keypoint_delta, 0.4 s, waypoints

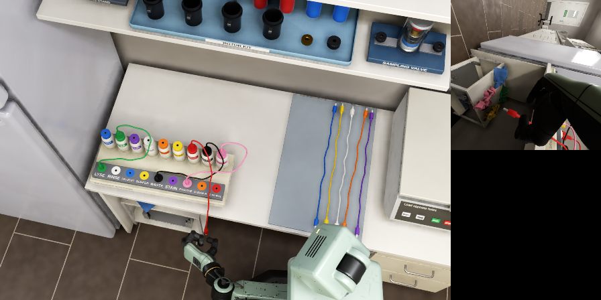R -114 1848 484, 21 46 86, -97 1 23, 18, tips 22 30 129, 23 82 130, 8 52 90, -13 48 80. Base. Camera 2530, -2 91 41, 100 2 0

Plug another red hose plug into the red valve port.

R508522518502504498493504499t500500500i500500500m500500500r500500500 B500500500
